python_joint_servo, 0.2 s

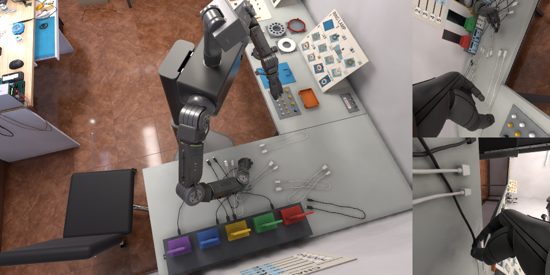R joints 16 52 -63 94 114 -41 -156, 339 -131 821, 49 50 -71, -72 70 0, 5, tips 12 27 104, 13 52 105, 5 37 54, -8 35 49, -18 34 44. L joints -41 68 2 138 38 -35 -23, 336 256 968, 39 18 -90, -42 91 0, 16, tips 13 -19 105, 13 -59 105, 5 -36 62, -8 -34 55, -18 -33 50. Torso joints 858. Base. Camera 278 -554 2103, -16 34 -93, 91 40 -1
right.servo_j([0.284, 0.906, -1.100, 1.645, 1.983, -0.708, -2.723])
right.gripper.move(0.005)
right.move_thumb(0.012, 0.027, 0.104)
right.move_index(0.013, 0.052, 0.105)
right.move_middle(0.005, 0.037, 0.054)
right.move_ring(-0.008, 0.035, 0.049)
right.move_little(-0.018, 0.034, 0.044)
left.servo_j([-0.709, 1.190, 0.040, 2.406, 0.659, -0.610, -0.407])
left.gripper.move(0.016)
left.move_thumb(0.013, -0.019, 0.105)
left.move_index(0.013, -0.059, 0.105)
left.move_middle(0.005, -0.036, 0.062)
left.move_ring(-0.008, -0.034, 0.055)
left.move_little(-0.018, -0.033, 0.050)
torso.move(0.858)
base.move(0.000, 0.000, 0.000)

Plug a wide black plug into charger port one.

right.servo_j([0.155, 0.970, -1.017, 1.692, 2.073, -0.473, -2.698])
right.gripper.move(0.000)
right.move_thumb(0.013, 0.039, 0.100)
right.move_index(0.015, 0.041, 0.101)
right.move_ring(-0.009, 0.036, 0.048)
left.servo_j([-0.707, 1.191, 0.039, 2.405, 0.660, -0.611, -0.407])
left.move_index(0.012, -0.059, 0.105)
left.move_middle(0.005, -0.037, 0.062)
